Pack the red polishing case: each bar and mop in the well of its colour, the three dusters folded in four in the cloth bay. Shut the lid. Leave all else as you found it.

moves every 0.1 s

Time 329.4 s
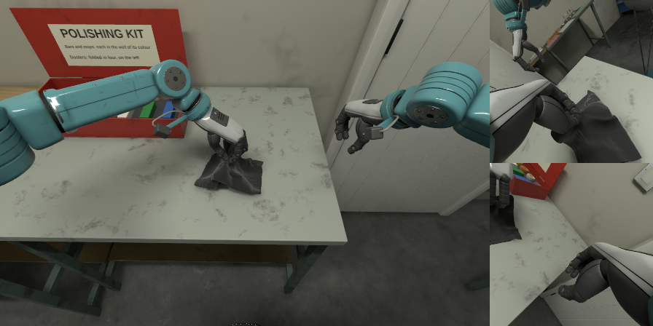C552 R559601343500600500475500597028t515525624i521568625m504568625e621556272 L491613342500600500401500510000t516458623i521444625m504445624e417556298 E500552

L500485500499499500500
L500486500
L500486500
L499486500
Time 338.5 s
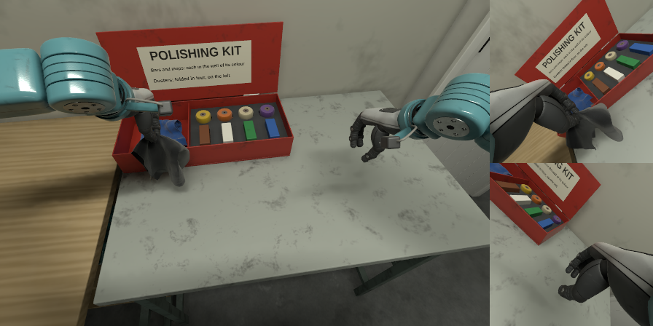C551 R570601336500600500485500599028t515525624i521568625m504568625e625556259 L457589338500600500510500401000t515459623i521445625m504445625e390537290 E506551

E571489
E547493
hold
hold
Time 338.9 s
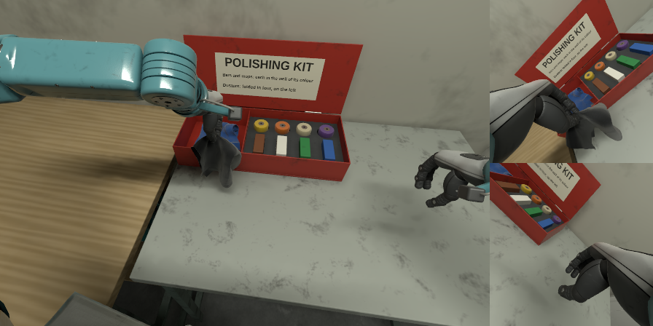C549 R594602316500600500509500600028t515525624i521568625m504568625e628557228 L485590345500600500486500401000t515459623i521445625m504445625e408537314 E520549

hold
hold
hold
hold
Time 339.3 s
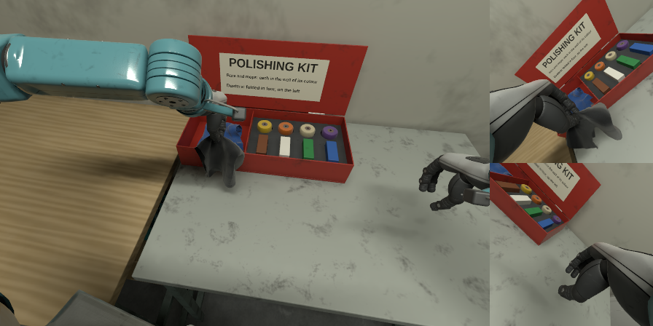C549 R595602315500600500510500600028t515525624i521568625m504568625e628557227 L486590345500600500485500401000t515459623i521445625m504445625e408537315 E520549

hold
hold
hold
hold
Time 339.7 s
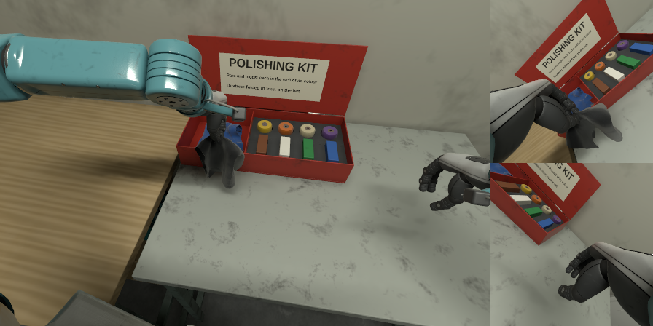C549 R595602315500600500510500600028t515525624i521568625m504568625e628557227 L486590345500600500485500401000t515459623i521445625m504445625e408537315 E520549

hold
hold
hold
hold
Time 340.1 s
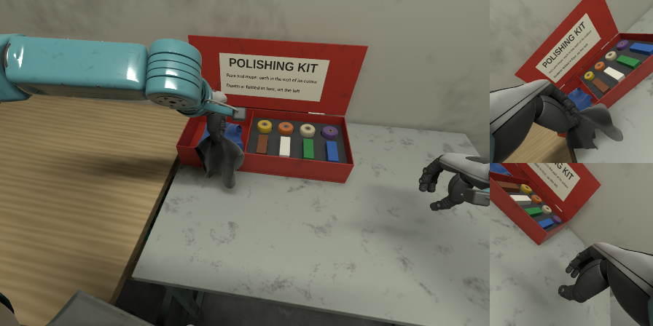C549 R595602315500600500510500600028t515525624i521568625m504568625e628557227 L486590345500600500485500401000t515459623i521445625m504445625e408537315 E520549

hold
hold
hold
hold
L498501501
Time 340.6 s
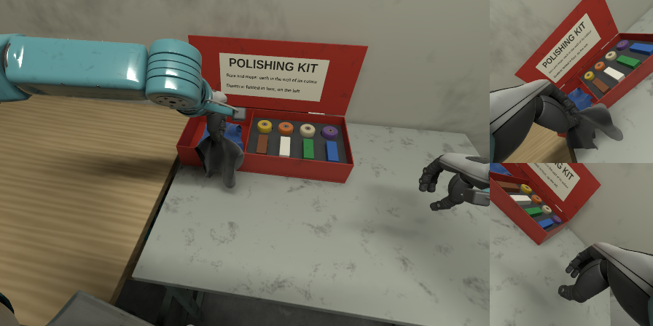C549 R595602315500600500510500600028t515525624i521568625m504568625e628557227 L486590345500600500485500401000t515459623i521445625m504445625e408537315 E520549

L496501503
L493502506
L490503508
L488504510
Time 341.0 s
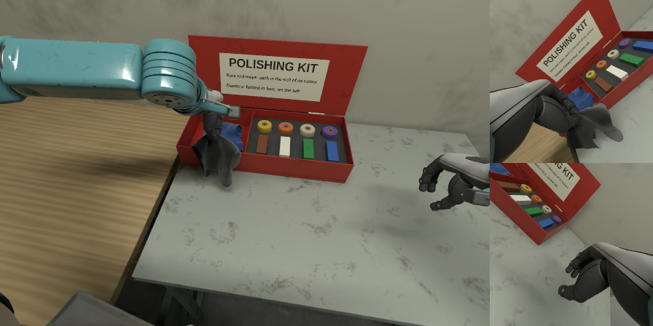C549 R595602315500600500510500600028t515525624i521568625m504568625e628557227 L483590348500600500485500401000t515459623i521445625m504445625e406538314 E520549

L488505511
L490506511
L491507511500499500500
L493507511
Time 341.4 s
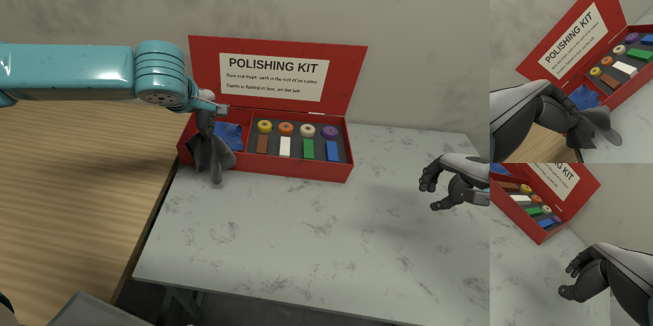C549 R595602315500600500510500600028t515525624i521568625m504568625e628557227 L479593352500600500486500401000t515459623i521445625m504445625e403539312 E520549

L494508512
L496508512
L497509511
L499509510
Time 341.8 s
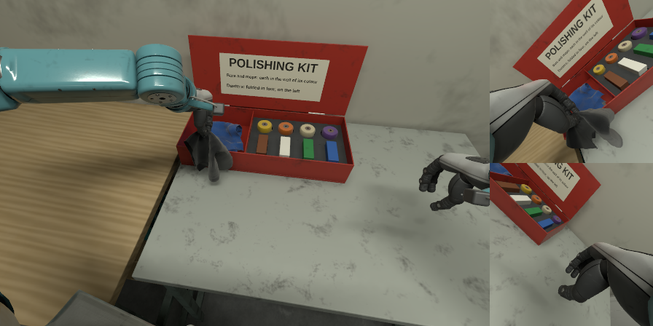C549 R595602315500600500510500600028t515525624i521568625m504568625e628557227 L477596357500600500486500401000t515459623i521445625m504445625e403541312 E520549

L500509510
L501509511
L501509511
L501509511
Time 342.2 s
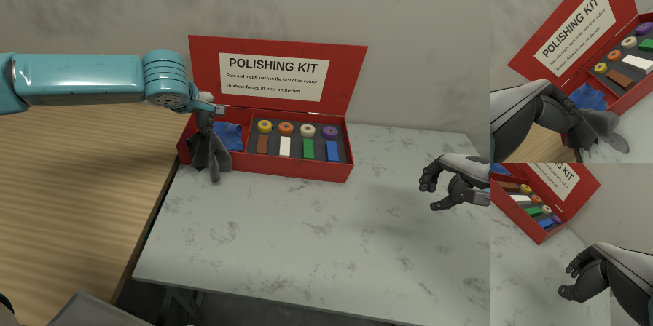C549 R595602315500600500510500600028t515525624i521568625m504568625e628557227 L477600361500600500486500401000t515459623i521445625m504445625e404542313 E520549

L501508512501500500500
L501508512
L501508512e505500503
L501507512
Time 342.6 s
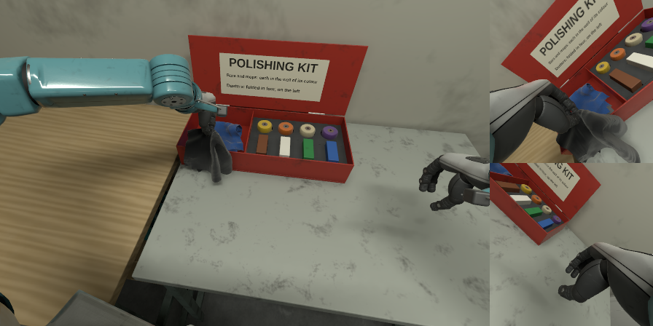C549 R595602315500600500510500600028t515525624i521568625m504568625e628557227 L477604366500600500486500401000t515459623i521445625m504445625e406544314 E520549

L502506513
L502506512
L502505513
L502505513
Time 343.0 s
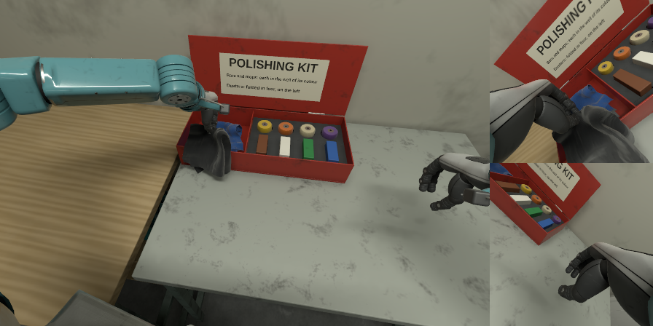C549 R595602315500600500510500600028t515525624i521568625m504568625e628557227 L478606372500600500486500401000t515459623i521445625m504445625e409544315 E520549

L502505513
L502505513
L502506513
L502506513
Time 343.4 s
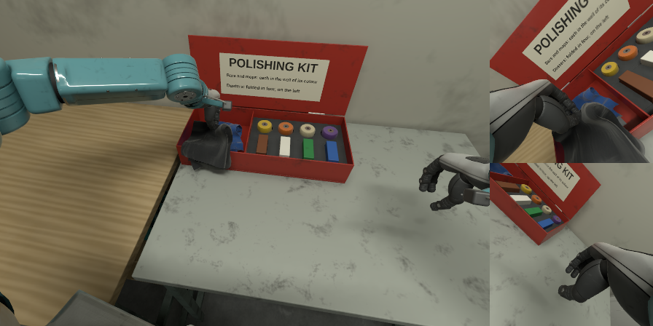C549 R595602315500600500510500600028t515525624i521568625m504568625e628557227 L479608377500600500486500401000t515459623i521445625m504445625e412546317 E520549

L502506513
L501506512
L501506511501500500500
L501505510
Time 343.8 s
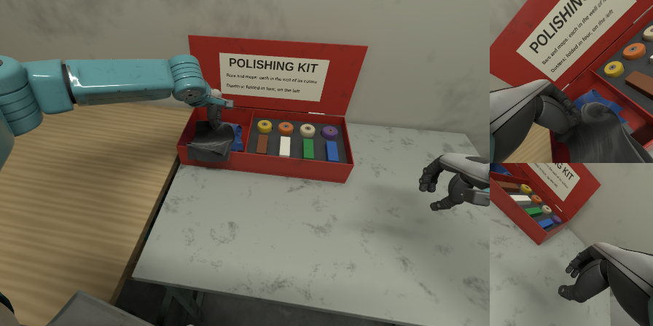C549 R595602315500600500510500600028t515525624i521568625m504568625e628557227 L479611382500600501486501401000t515459623i521445625m504445625e415547318 E520549

L502506510502500500500
L502506510
L502506510502500499500
L501506510
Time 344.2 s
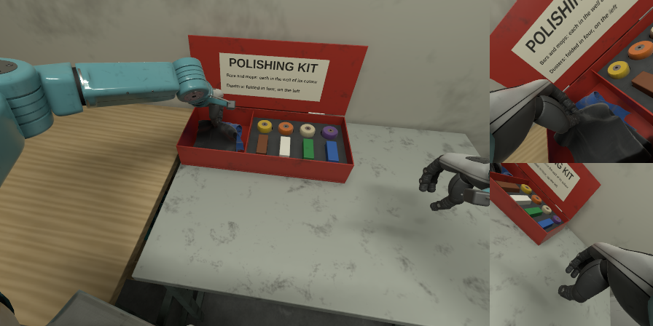C549 R595602315500600500510500600028t515525624i521568625m504568625e628557227 L480613386500600503486503401000t515459623i521445625m504445625e418549319 E520549

L501506509502500500500
L501506509502500500500e506500502
L502506509
L501504507
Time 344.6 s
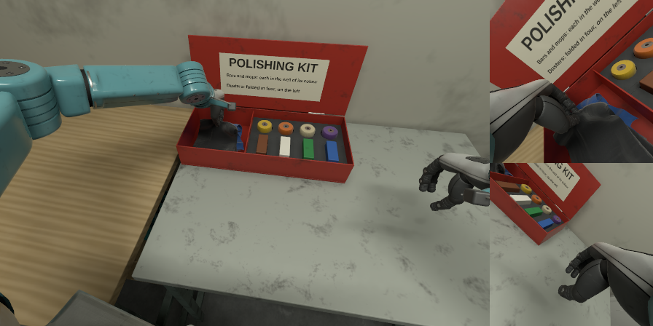C549 R595602315500600500510500600028t515525624i521568625m504568625e628557227 L481616390501600505486505401000t515459623i521445625m504445625e421549320 E520549

L501503504501500500500
hold
hold
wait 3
L500501501
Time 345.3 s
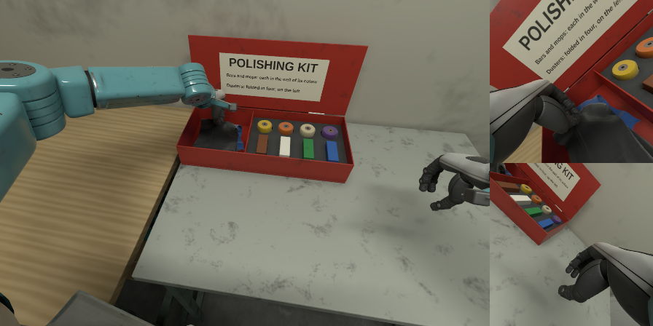C549 R595602315500600500510500600028t515525624i521568625m504568625e628557227 L481616391501600506486506401000t515459623i521445625m504445625e422550320 E520549

L500503502
L500505503501500500500
L501506503502500500500
L501507504502500499500
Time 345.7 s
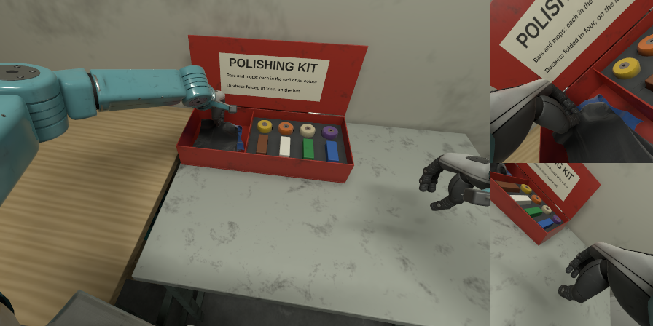C549 R595602315500600500510500600028t515525624i521568625m504568625e628557227 L481618392501600507486507401000t515459623i521445625m504445625e423551320 E520549

L501508504502500499500
L500508504502500500500
L501508504502500500500
L501506503
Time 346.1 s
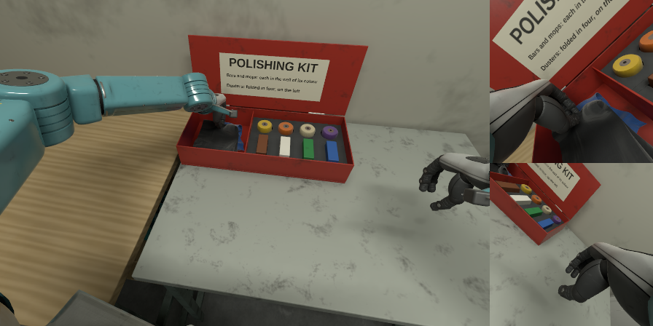C549 R595602315500600500510500600028t515525624i521568625m504568625e628557227 L481621394501600509486510401000t515459623i521445625m504445625e424553320 E520549

L500503502501500500500
L500501501
hold
hold
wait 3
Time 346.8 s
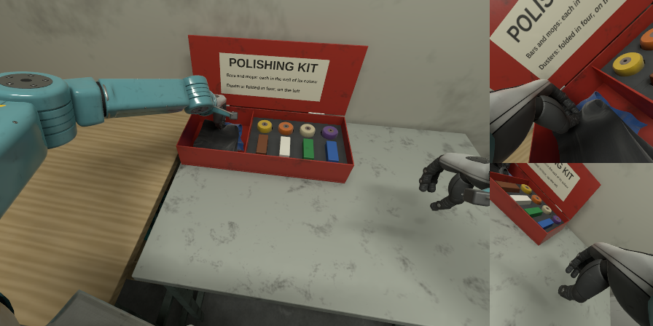C549 R595602315500600500510500600028t515525624i521568625m504568625e628557227 L481622395501599510486510402000t515459623i521445625m504445625e424554320 E520549

L500500501501500500500t501490497i500509497m500503499
Lt501500500i500501499m500499500
Lt500507501i500496500m500496500
L500500500501500499500t500508501m500496500
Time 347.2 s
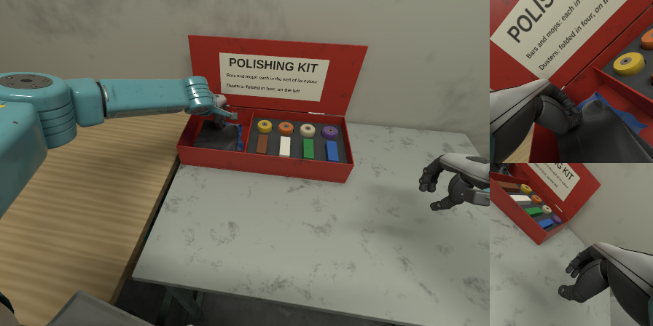C549 R595602315500600500510500600028t515525624i521568625m504568625e628557227 L481622395501599511486511402004t515462623i521443625m504442625e424554320 E520549

Lt499510502i500493501m500494501
L500500500501500500500t500506501i500496500
Lt500505500i500495500m500495500
L500500500501500500500t500502500i500498500m500498500
